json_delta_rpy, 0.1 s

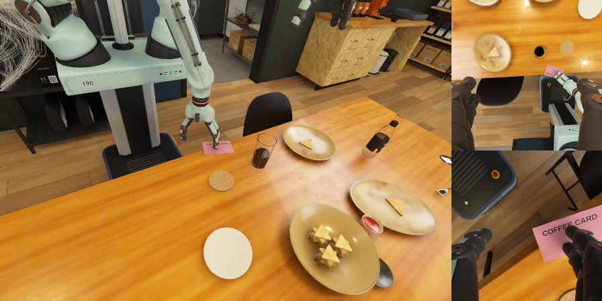R 432 153 780, 2 2 -100, 67 74 3, 120, tips 0 -69 183, 15 73 183, -15 73 183. L 612 404 1268, 0 0 -100, 0 -100 0, 152, tips 0 92 177, 15 -91 178, -15 -91 178. Camera 1024 -175 1383, -56 45 -69, 52 84 13

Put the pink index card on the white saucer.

{"right": {"position": {"x": 1.7, "y": 1.3, "z": -5.1}, "rotation": {"roll": 2.2, "pitch": -2.2, "yaw": 0.0}, "grip": 0.95, "thumb": {"thumb_x": 0.0, "thumb_y": 4.2, "thumb_z": 0.2}, "index": {"index_x": 0.0, "index_y": -3.4, "index_z": 0.0}, "middle": {"middle_x": 0.0, "middle_y": -3.4, "middle_z": 0.1}}}
